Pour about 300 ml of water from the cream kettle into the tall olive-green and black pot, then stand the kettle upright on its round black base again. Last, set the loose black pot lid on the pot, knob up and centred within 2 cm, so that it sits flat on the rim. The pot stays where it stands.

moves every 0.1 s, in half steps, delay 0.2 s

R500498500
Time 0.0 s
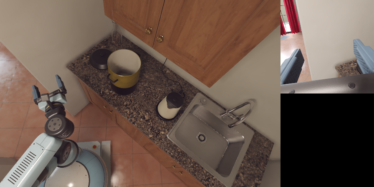C563 R414654336453507588587485548094e388664189

hold
R504496501
R510494501501502501500
R516492504503504503500e513500498
R521488504502504504500e520500497
R529486508503506506500e523498499
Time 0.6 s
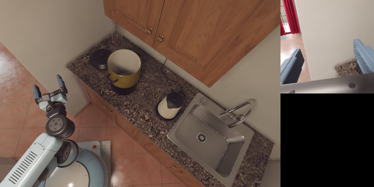C563 R416653337454506589587485546094e389664189

R536484509503508506500e524498501
R541484509503508506500e530498500
R547484511504510507500e534496502
R554482515505510510500e538496503
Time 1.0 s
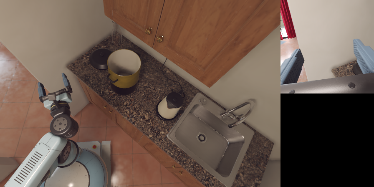C563 R423650339458502591590488542094e395663189

R563482515503512511500e543496504
R568484518503514511500e547496506
R574486520505514513500e548496507
R581488524503516514500e551494510
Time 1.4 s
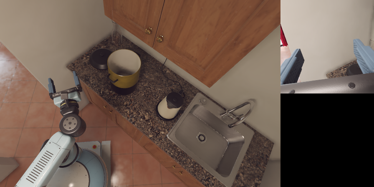C563 R436647342466497594594494534094e404662189

R587490524502518513500e554496512
R590494527500518514500e556496514
R596498529502520516500e559496517
R601506532499522516500e560496521
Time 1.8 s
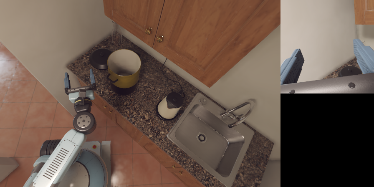C563 R455645347478492597598503522094e416661192

R604510532498522517500e560496524
R607516535496522516500e560494526
R609522536496524516500e562494531
R609530539493526516500e561496535
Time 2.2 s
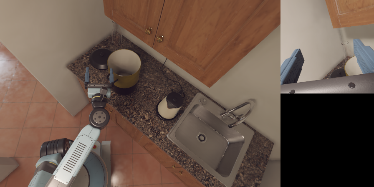C563 R474647353493491599599514509094e426660196

R609536539492526517500e559494536
R609542539491526516500e558494541
R607546538489526514500e558496543
R606552536489526514500
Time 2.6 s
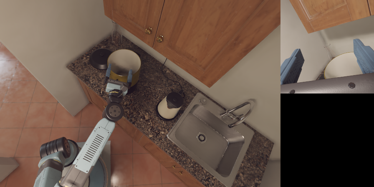C563 R501656363514498599596527488094e443658206

R602556535488526513500
R597560534485528513500
R593562532485528513500
R590564530483528512500
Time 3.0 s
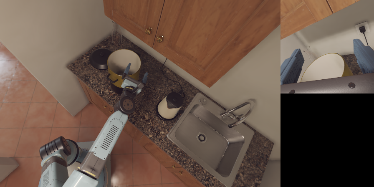C563 R523668371532509594588534467094e453657217

R584564524483526509500
R577562523482526508500
R577562517482526508500
R563556518482526505500
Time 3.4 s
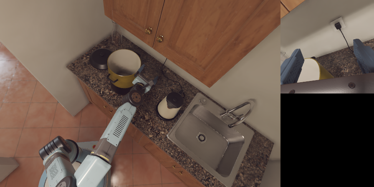C563 R540681376546521586579536449094e461656225

R564556511482526505500e530500553
R557550509482524505500
R553546505483524503500
R547540503483524501500
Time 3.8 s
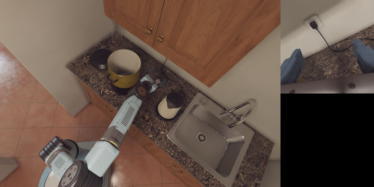C563 R556695379561536571564530430094e469655241

R544538500483522501500
R537532499483522501500
R534526496484520499500e506494549
R530520498487518499500e502492548
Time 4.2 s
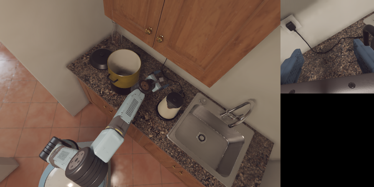C563 R564703380570543557553522418094e471655249

R527518495487518499500e503494544
R522514494487518499500e503496541
R518510495489516498500e501496537
R517508494490514496500e500496533
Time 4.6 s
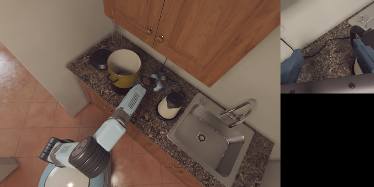C563 R571708379578548540540512409094e473653261

R514504494491512497500e500498530
R513502495491512497500e499498527
R510500495493510499500e499498524
R508500494494508497500e498498520
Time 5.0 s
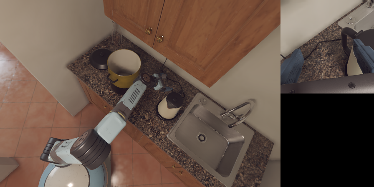C563 R574710378582549529531505405094e473653267

R505498494496508499500e499498516
R506500497496506499500e499500513
hold
R501498499499502499500
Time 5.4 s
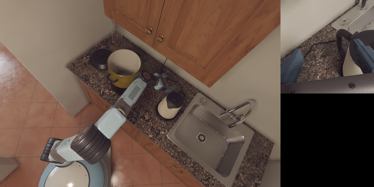C563 R576710377584549523526501403094e472653270

hold
hold
hold
hold
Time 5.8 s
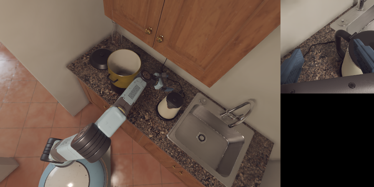C563 R576710377585549522525500403094e472653271

hold
R500496497
hold
hold
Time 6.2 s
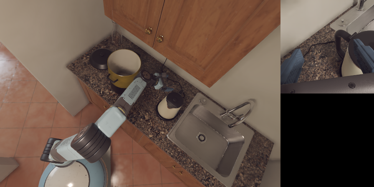C563 R576710377585549522525500403094e472653271

hold
R510502504500508503464
R520510508499516504500
R530518512499524504500
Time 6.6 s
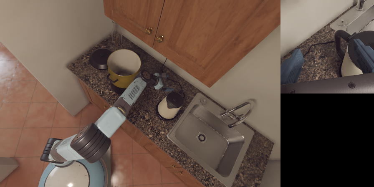C563 R576710377585549521524500403094e472652271

R534522513500532506500
R540528519500536506500
R542528520499538507500
R542528517499538507500e542556584
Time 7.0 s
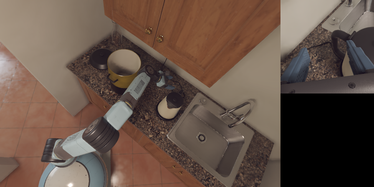C563 R583715379585553504504500400065e480658280

R540528519502538507500e548568581
R539526520503538506500e553582578
R542530517502540507500e548586581
R537528516502538507500e542592581
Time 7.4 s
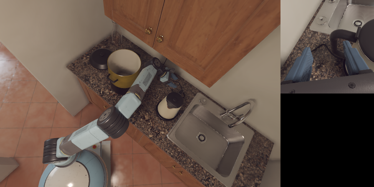C563 R592721384580557481476500403058e490671296

R533532509503536506500e534590575
R527542489504534507500
R518546475506530508500
R514548461506524508500
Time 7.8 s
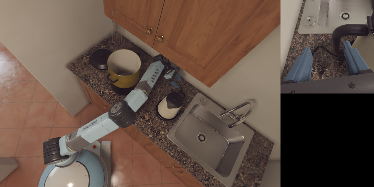C563 R600730386566563459448500415058e501694316

R514550461504520507500
R520544464501512501500
R525536471499504499500
R529528472497502497500
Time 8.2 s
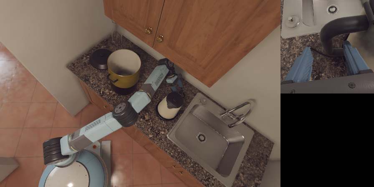C563 R603741378557567452436500423058e505701316

R529530475497500497500
R528526476498500496500e508508491
R523522478498500496500
R512512490
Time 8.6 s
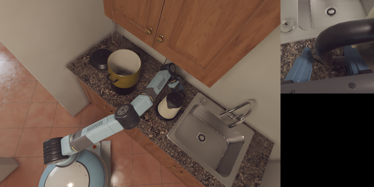C563 R610748372558565451435500424058e508704314

hold
hold
hold
R500498497500500500460
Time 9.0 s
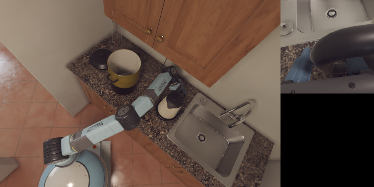C563 R611750371558564450435500424058e508705313

R500498497500500500460
R500496500500500500460
R500496500500500500460
R500498500500500500460
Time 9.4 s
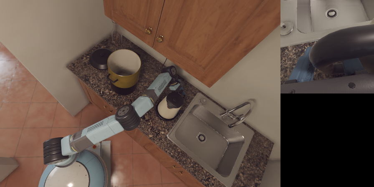C563 R611750371558564450435500424040e508705313

hold
hold
hold
hold
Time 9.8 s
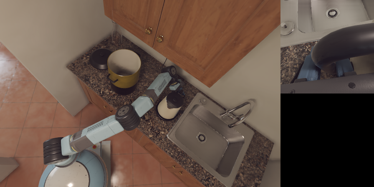C563 R611750371559564451435502424028e508705313

hold
R498480496495500506500
R498462496493500507500
R497438494489500509500
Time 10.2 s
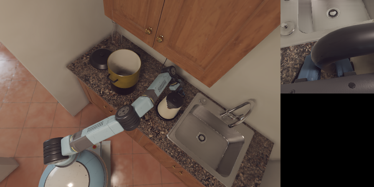C563 R612750372559564452435502424028e508705313

R493426499486500512500
R494432500488500510500
R496446499490500507500
R497470497
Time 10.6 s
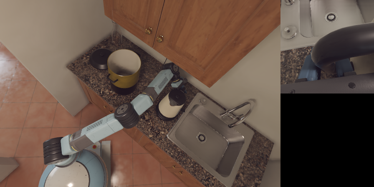C563 R611737371556565449435496424028e506704317

hold
R497490497492500506500
R497490497490500507500
R494492497490500507500
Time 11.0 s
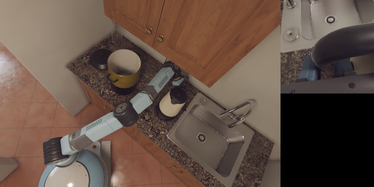C563 R611735371556564448435496424028e505703318

hold
R494492497493500507500
R497492497
R497492497492500506500
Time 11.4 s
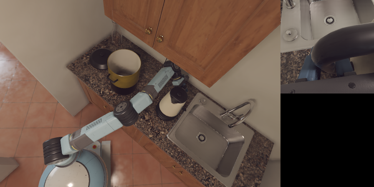C563 R611734371556564447435494424028e505704319

R497492497492500506500
hold
R493492496
R480484486493498504500e496466469
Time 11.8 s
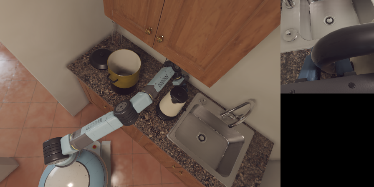C563 R612734371555564447435493424028e505704320

R464476474492496506500e492440441
R443464458493494507500e485420420
R429460453493492507500e477412407
R417450442492492506500e464406404
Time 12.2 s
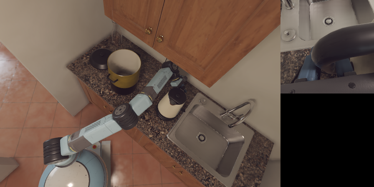C563 R607732368558564449437494422028e505698312

R413450443490490507500e455410411
R412442450493488507500e446412417
R411436458493486507500e438418426
R414426469493484507500e433422434
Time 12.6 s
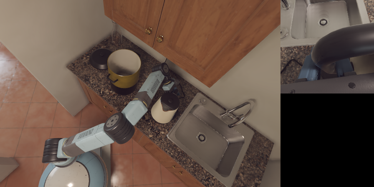C563 R587723356563564455445495417028e494673287

R416420479493482510500e429428444
R420412491493480510500
R424408500495478509500
R428406504495476509500
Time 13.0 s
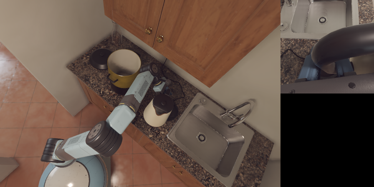C563 R570708351567566465457495410028e479658274

R426404502495476509500
R425406507496476507500
R422410510499476507500
R420416512497474509500
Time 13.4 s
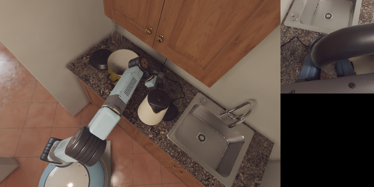C563 R554689353569569479474496404028e465648266

R417420518497474509500
R412426524499476507500
R408434528502478507500
R402442534504478507500
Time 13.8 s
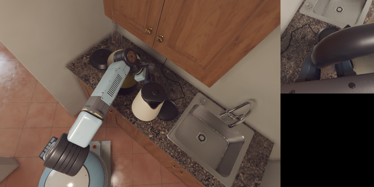C563 R536674358568573495493500400028e453643259

R402448537506478508500
R399458543507478510500
R400466546507480510500
R398472550507480510500e501502490
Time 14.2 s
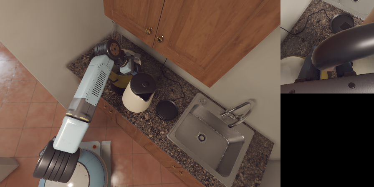C563 R518664365564576512507510401028e449641254

R398476553507482510500e506504497
R398480553509484511500e504502504
R397480554509484511500e502498510
R397480554507484512500e500498514
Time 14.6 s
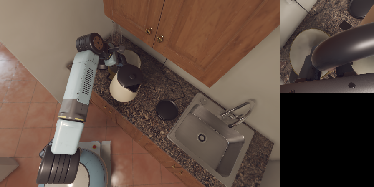C563 R493660379553578533521525406028e451643252

R398480556507484512500e499496518
R400480560507482512500e501496523
R406482562510480512500e505498527
R419486569512478511500e511502529
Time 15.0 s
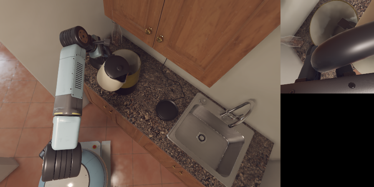C563 R471657391539578549529540413027e452643256

R429488573513476509500e517504532
R444490574514476508500e525510535
R458492571514478508500e534514534
R475496567514478508500e542520534
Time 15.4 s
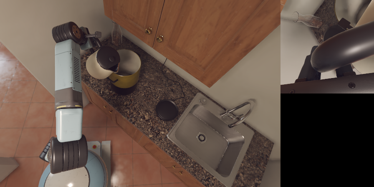C563 R455656407521572566539556426027e457644263

R485498566514476508500e551526537
R494500565514476508500e556534539
R495500564514478508500e561538543
R495498561514480508500e561544546
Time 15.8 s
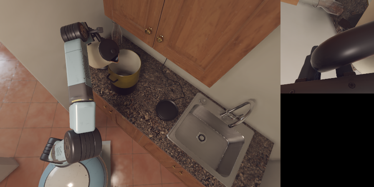C563 R451656421505564577544567441027e465648269

R495498555513480509500e560546548
R497498544509482508500e548542542
R498498531506488505500e535532533
R500494514501494501500e518516516
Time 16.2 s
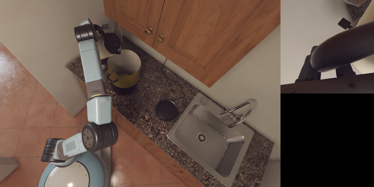C563 R450658435485552584546579459027e481660281

R502494504e504504504
Re500500497
R501494499501500496500
R500492497503500494500
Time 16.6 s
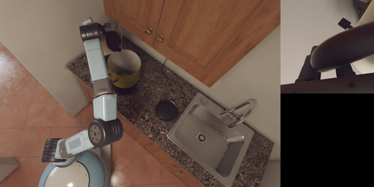C563 R450658437482551584546580461027e484662284

R501492496501500493500
hold
R501492496
R507488487504502507500
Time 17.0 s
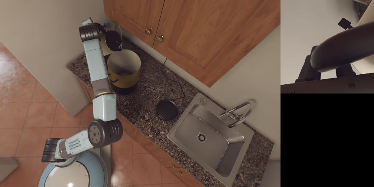C563 R450658437483550585548579463027e483662284

R512482476508502515500
R519478468509502522500
R519478471509502522500
R523478470511502524500
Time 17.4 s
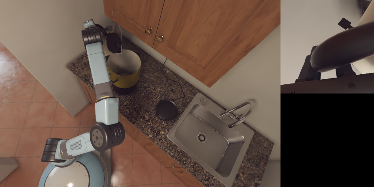C563 R452656434479543588538586466027e487665279

R524478468511500524500
R527478468509502525500
R529480469509502522500
R529482472509502522500
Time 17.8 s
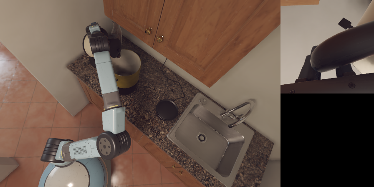C563 R456653428473532591522594473027e493670273

R533484476509502522500
R521486484506502514500
hold
hold
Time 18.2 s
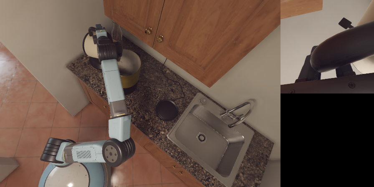C563 R462651423470522593505598479027e498677267

R500494497502500504500
hold
hold
hold
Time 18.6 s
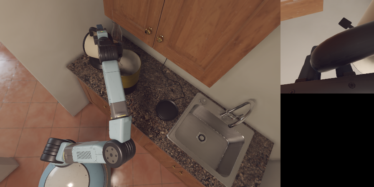C563 R463651423470521593504598479027e499678266

hold
hold
hold
R500492497503500503500
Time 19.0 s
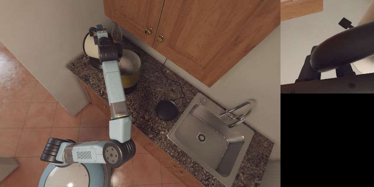C563 R463651423470521593504598479027e499678266

hold
hold
hold
hold
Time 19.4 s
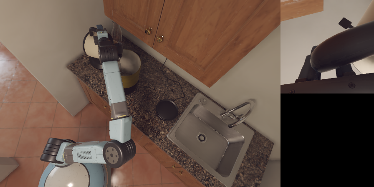C563 R463651423470521593504598480027e499678266

hold
hold
hold
hold
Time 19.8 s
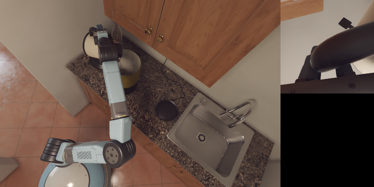C563 R463651423470520593504598480027e499678266

hold
R514490494505502510500
R528488491508502518500
R525490491
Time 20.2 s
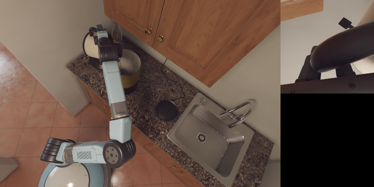C563 R463651423470518594501598481027e500679265

R508492494502500504500
hold
hold
hold
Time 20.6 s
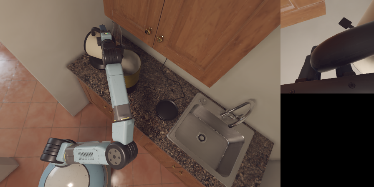C563 R467651422470515594496598483027e502681264

hold
hold
hold
hold
